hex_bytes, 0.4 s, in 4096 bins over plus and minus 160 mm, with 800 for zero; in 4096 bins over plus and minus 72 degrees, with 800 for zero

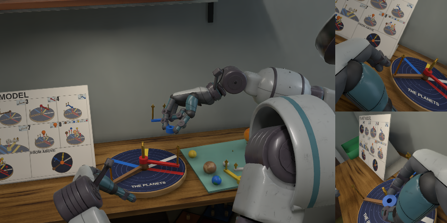R 1 586 1212, -46 65 -61, -79 1 61, 11, tips 22 35 153, 25 77 155, 9 55 79. L -164 654 976, 52 62 59, 72 6 -69, 119, tips 21 14 152, 30 -130 154, 6 -130 154. Base. Camera 757, -1 40 92, 100 2 0

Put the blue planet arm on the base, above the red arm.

90CADDA7A7DC80C821FFF800800800800800800800800800800800800800800800000800800800800800800800800800800800800
